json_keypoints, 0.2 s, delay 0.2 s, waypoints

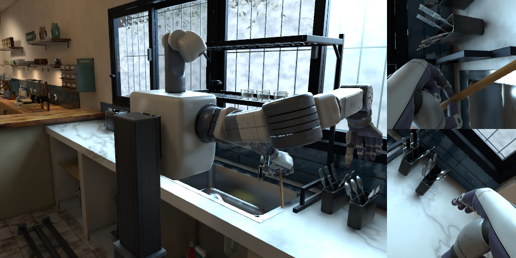R 340 -500 353, 0 0 -100, 100 0 0, 96, tips 15 -12 123, 21 106 124, 4 106 125, -13 107 122, -28 104 102. L 552 -127 151, 46 41 -79, -66 75 0, 2, tips 17 -32 106, 19 -53 108, 7 -45 63, -10 -43 56, -22 -42 51. Base. Camera -612 -818 630, 66 72 -21, 74 -67 0
{"right": {"points": [339.9, -499.9, 473.0, 281.9, -499.7, 353.0, 397.9, -499.7, 353.0], "thumb": [14.9, -12.0, 123.1], "index": [21.1, 105.6, 124.2], "middle": [3.9, 106.3, 125.3], "ring": [-12.6, 106.7, 121.6], "little": [-28.1, 104.4, 102.2]}, "left": {"points": [496.9, -176.3, 245.8, 545.1, -118.9, 151.4, 559.7, -135.6, 151.4], "thumb": [17.1, -31.8, 106.1], "index": [18.9, -53.2, 107.8], "middle": [6.5, -44.9, 62.8], "ring": [-10.2, -42.9, 56.1], "little": [-21.9, -41.7, 50.7]}, "base": [0.0, 0.0, 0.000]}

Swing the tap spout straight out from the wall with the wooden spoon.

{"right": {"points": [339.9, -498.2, 473.7, 281.9, -498.2, 353.7, 397.9, -498.3, 353.6]}, "left": {"points": [496.9, -174.9, 246.2, 545.8, -118.5, 151.7, 559.0, -133.6, 151.6], "thumb": [17.4, -33.9, 104.4], "index": [19.9, -45.3, 102.9], "middle": [6.5, -44.9, 62.7], "ring": [-10.6, -42.4, 55.9], "little": [-21.2, -40.9, 51.4]}, "base": [-2.0, -41.6, 0.001]}
